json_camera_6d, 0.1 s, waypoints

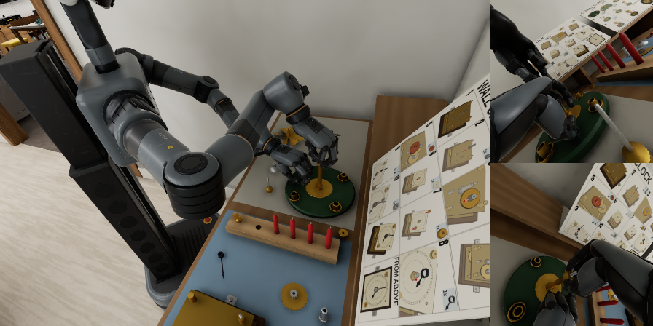R 210 -9 716, 14 74 66, 73 37 -58, 15, tips 17 30 123, 25 63 125, 6 60 124, -14 42 57. L 178 63 787, 52 83 21, -51 11 85, 7, tips 17 -29 105, 25 -61 109, 6 -44 75, -13 -40 67. Base. Camera 629, -14 -74 -66
{"right": {"position": [0.210, -0.009, 0.716], "rotation": [0.671, -0.560, 0.486, 0.727, 0.371, -0.578], "gripper": 0.015, "thumb": [0.017, 0.030, 0.123], "index": [0.025, 0.063, 0.125], "middle": [0.006, 0.060, 0.124], "ring": [-0.014, 0.042, 0.057]}, "left": {"position": [0.178, 0.063, 0.787], "rotation": [-0.683, 0.550, -0.480, -0.512, 0.106, 0.852], "gripper": 0.007, "thumb": [0.017, -0.029, 0.105], "index": [0.025, -0.061, 0.109], "middle": [0.006, -0.044, 0.075], "ring": [-0.013, -0.040, 0.067]}, "base": [0.000, 0.000, 0.000]}

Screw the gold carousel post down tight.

{"right": {"position": [0.210, -0.009, 0.715], "rotation": [0.656, -0.567, 0.498, 0.741, 0.359, -0.567], "gripper": 0.016, "thumb": [0.016, 0.030, 0.123], "index": [0.025, 0.064, 0.125], "middle": [0.006, 0.061, 0.124], "ring": [-0.013, 0.041, 0.058]}, "left": {"position": [0.180, 0.067, 0.793], "rotation": [-0.673, 0.552, -0.492, -0.520, 0.119, 0.846], "gripper": 0.015, "thumb": [0.017, -0.022, 0.107], "index": [0.025, -0.061, 0.108], "middle": [0.006, -0.044, 0.075], "ring": [-0.013, -0.040, 0.067]}, "base": [0.000, 0.000, 0.001]}
